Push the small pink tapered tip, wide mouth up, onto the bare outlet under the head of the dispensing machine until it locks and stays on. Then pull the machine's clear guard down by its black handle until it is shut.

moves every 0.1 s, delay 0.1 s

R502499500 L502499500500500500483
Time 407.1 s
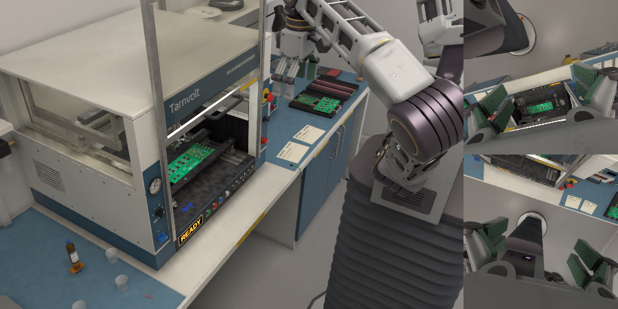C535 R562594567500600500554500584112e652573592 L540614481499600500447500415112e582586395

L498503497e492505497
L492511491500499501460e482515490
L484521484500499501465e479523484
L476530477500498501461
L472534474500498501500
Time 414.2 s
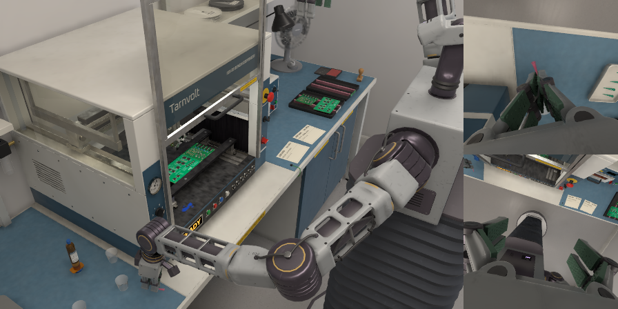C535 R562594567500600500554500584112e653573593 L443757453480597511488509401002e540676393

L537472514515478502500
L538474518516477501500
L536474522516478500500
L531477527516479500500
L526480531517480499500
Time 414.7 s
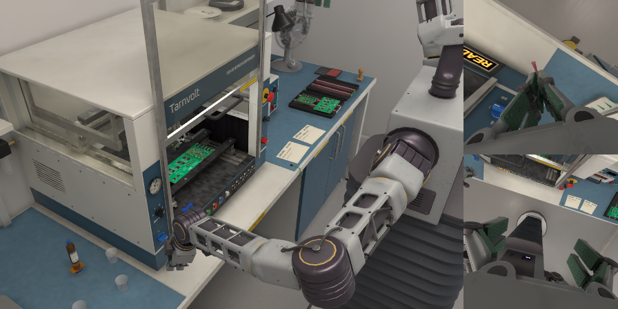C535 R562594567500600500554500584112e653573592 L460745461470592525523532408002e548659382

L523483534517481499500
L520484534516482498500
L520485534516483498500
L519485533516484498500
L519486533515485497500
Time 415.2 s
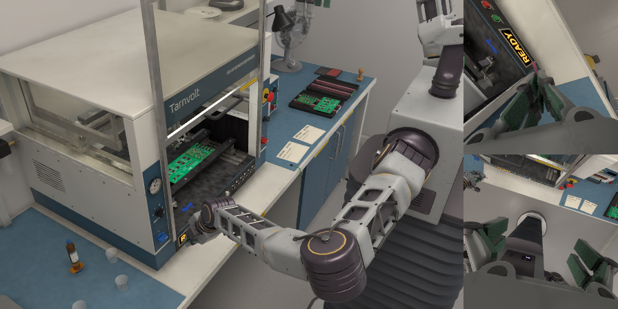C535 R562594567500600500554500584112e653573592 L471737478460583539552556436002e550653379

L519486533516485496500
L518485534517485496500
L519485535517485495500
L520486537518485494500
L519486540520484494500e495531508
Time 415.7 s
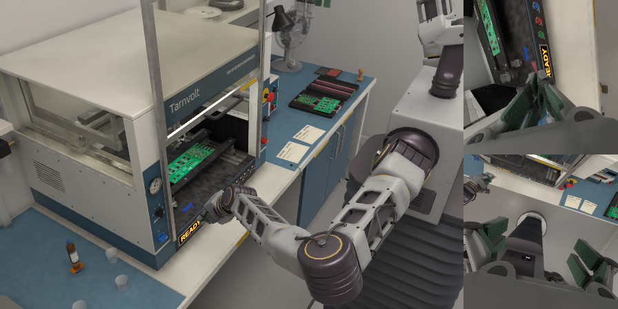C535 R562594567500600500554500584112e653573592 L481729499452571552572566476002e548659381

L517486542522484493500e497543511
L512489542522485492500e498550515
L506492541522486492500
L500495541521488492500
L496499538520489492500
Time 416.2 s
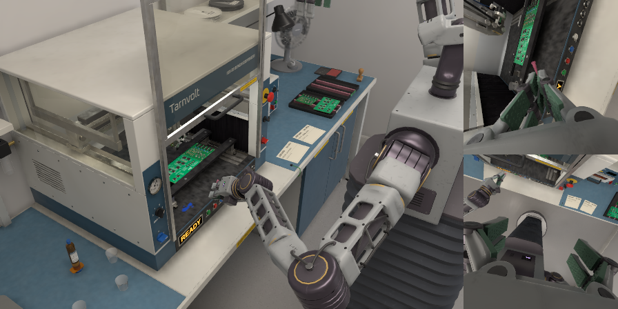C535 R562594567500600500554500584112e653573592 L487724519446556562580557518002e547679388

L495499534517491493500
L496499526513494495500
L497499521511495496500e511535522
L497500518510496497500e519541525
L497500518509496497500e525545530
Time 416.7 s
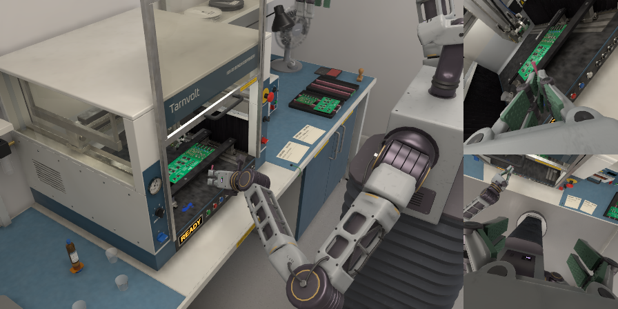C535 R562594567500600500554500584112e653573592 L483724537442543569581536546002e553708404

L496500518509496496500e528545534
L495500521510496495500e529542539
L495501523511496495500e528537543
L494500524512495495500e527531545
L493501525512495495500e525526547
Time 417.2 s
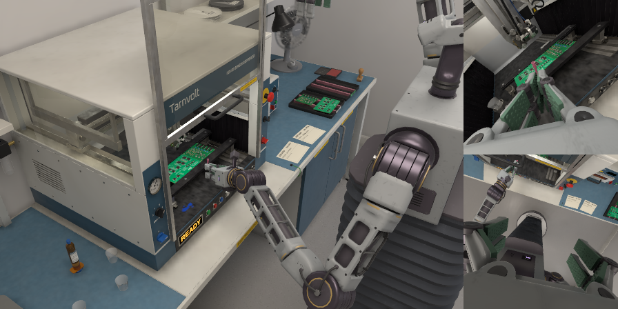C535 R562594567500600500554500584112e652573592 L480725548441534573580519557002e568729424

L488502533512496494500e517520553
L482504542513496494500e507512558
L480504541510497496500e496503550
L481504533
L484502523
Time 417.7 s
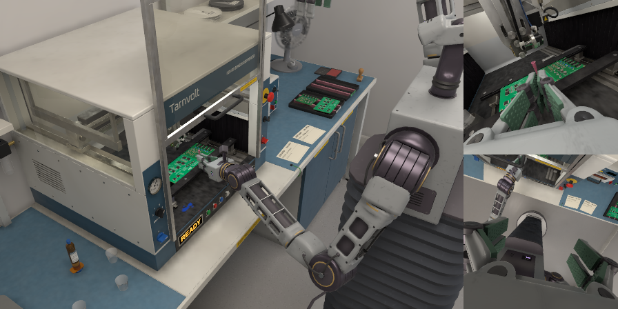C535 R562594567500600500554500584112e652573592 L471727565438525575577500564002e571734446

L488500515500500500500
L494499507
hold
hold
hold
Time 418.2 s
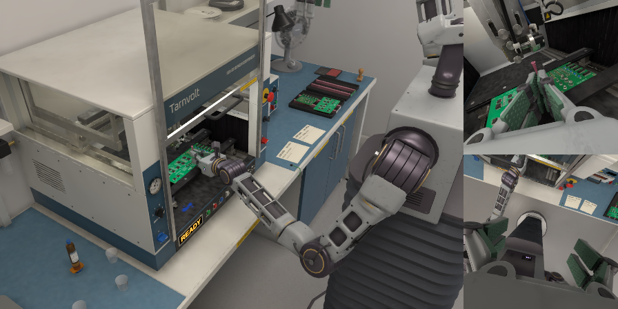C535 R562594567500600500554500584112e653573592 L465729573438525575577499564002e567733454

hold
hold
L501497500
hold
L502497499
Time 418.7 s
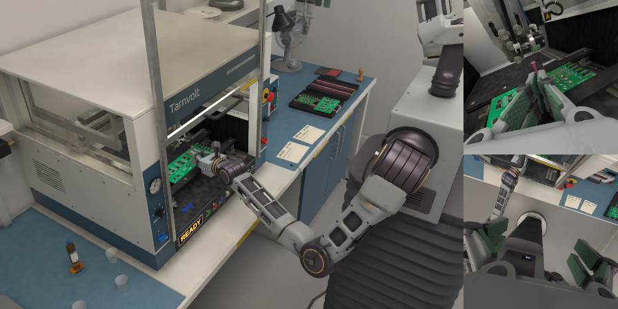C535 R562594567500600500554500584112e653573592 L465729573438525575577499564002e567733454

hold
hold
hold
L497499502
L494500504
L490502506
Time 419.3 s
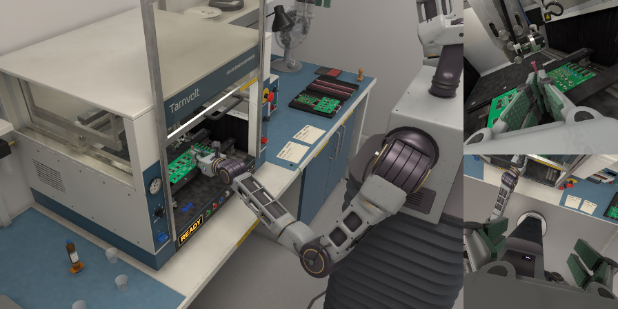C535 R562594567500600500554500584112e653573592 L465729573438525575577499564002e567732454

L487503507
L485503508
L485502508501499501500
L486500508
L486499508500500500500
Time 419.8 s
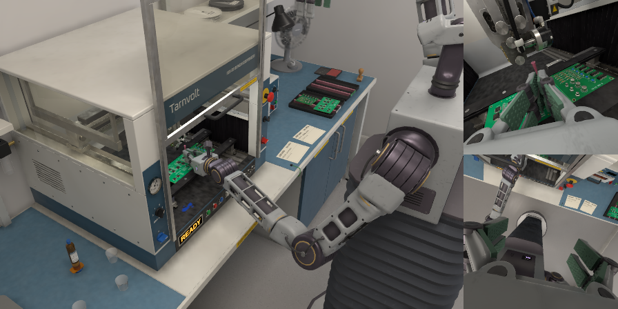C535 R562594567500600500554500584112e653573592 L457731577438524575577499564002e561729459

L487498506
L489499503
L492499500
L494498498
hold
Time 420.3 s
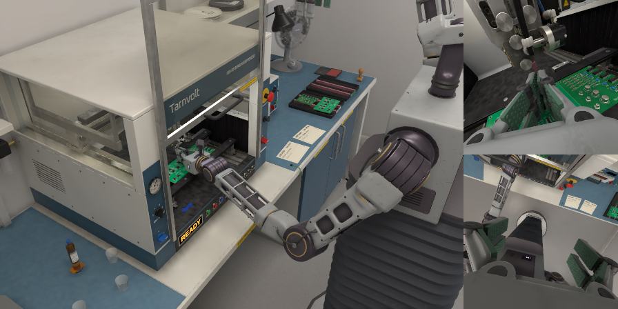C535 R562594567500600500554500584112e653573592 L450731580438524575577499564002e555725462

hold
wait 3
L502498500
hold
hold
hold
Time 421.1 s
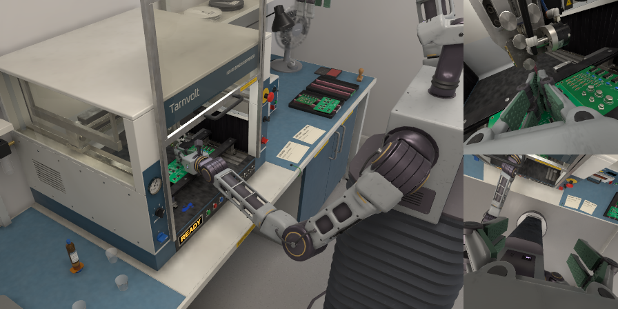C535 R562594567500600500554500584112e653573592 L449731580438524575577499564002e554725462

L502497500
L502496500
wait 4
L501497499
hold
L502496500
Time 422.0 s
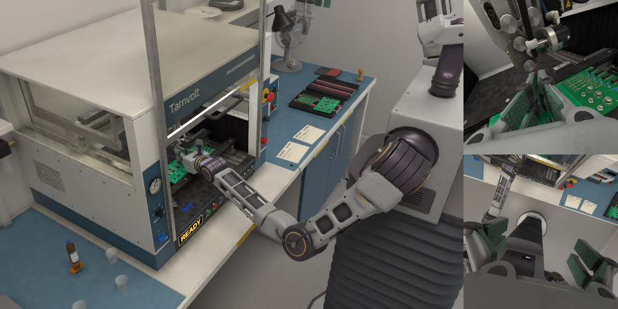C535 R562594567500600500554500584112e653573592 L450730580438524575577499564002e555725462

L502496500
hold
hold
hold
L501496500
hold
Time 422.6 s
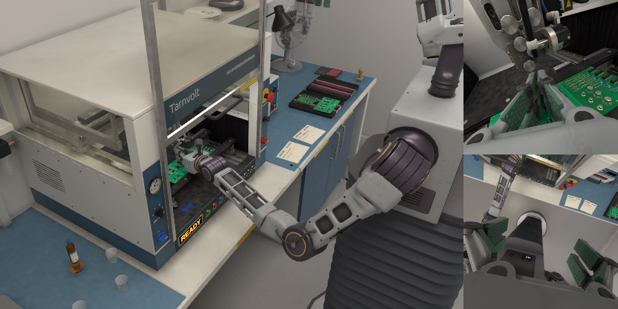C535 R562594567500600500554500584112e653573592 L450730580438524575577499564002e555725462

L501497500
hold
hold
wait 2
L501498500
hold
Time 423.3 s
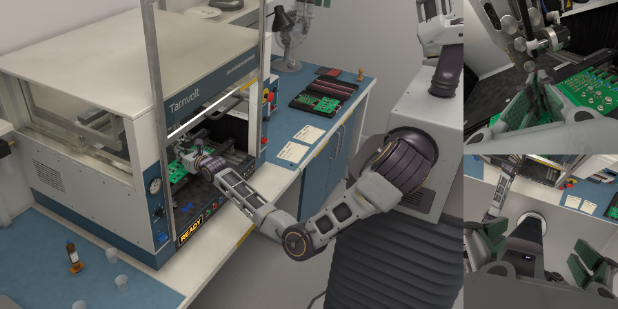C535 R562594567500600500554500584112e653573592 L449730580438524575577499564002e555725462

L501498500
hold
hold
L501499500
hold
hold
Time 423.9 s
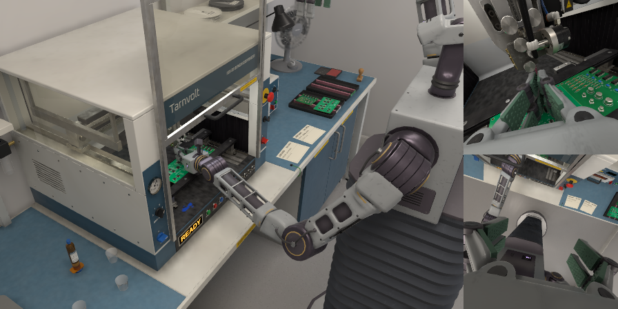C535 R562594567500600500554500584112e653573592 L449730580438524575577499564002e554725462

L501497499
L501495499
L501494500
L501493500
L502493500
L501492500
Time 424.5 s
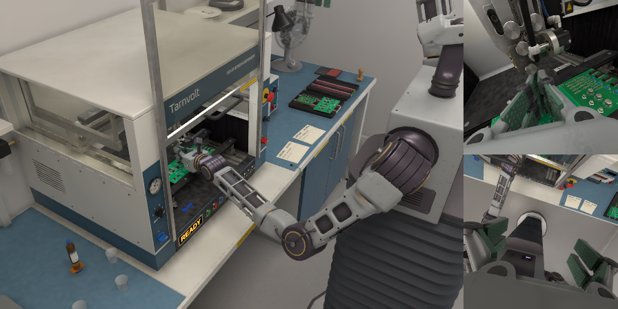C535 R562594567500600500554500584112e653573592 L449729580438525575577499564002e554725462

L501492500
hold
hold
hold
hold
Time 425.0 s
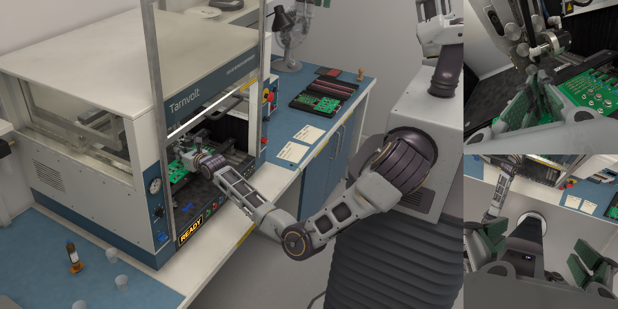C535 R562594567500600500554500584112e653573592 L449729580438525575577499564002e554725462

L502493500501500502516
L502494500
hold
hold
L499496499
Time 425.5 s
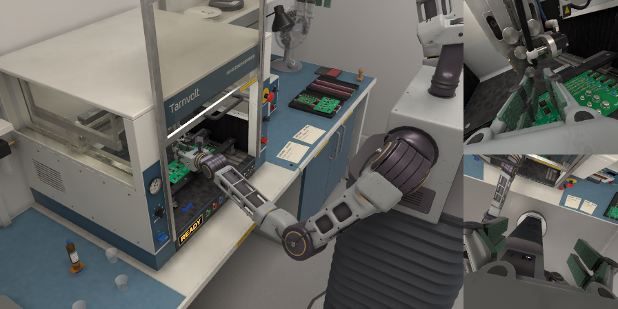C535 R562594567500600500554500584112e653573592 L450728580438524575577500564022e555725462

hold
hold
L502501499
hold
hold
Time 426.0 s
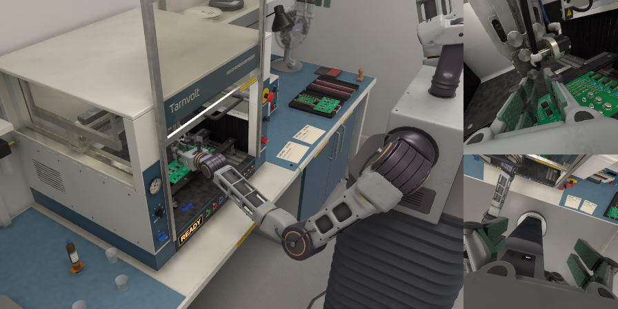C535 R562594567500600500554500584112e653573592 L449727580438524575577500564022e554725463

hold
L501500499
L501500499
hold
hold
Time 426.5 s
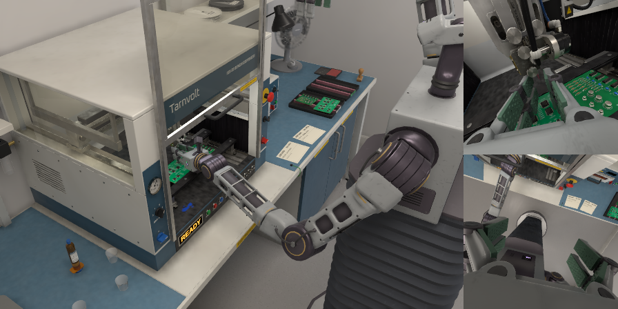C535 R562594567500600500554500584112e653573592 L449728580438524575577500564022e554725462

hold
R498505496502504503475e498502504 L506498494
R493512493503510507460e499504508 L511498488500500500504
R489519489505515511460e500505509 L516496481
R485524485506519514460e499505509 L521493475500500500507
R483527483506520516466e497505509 L525490468
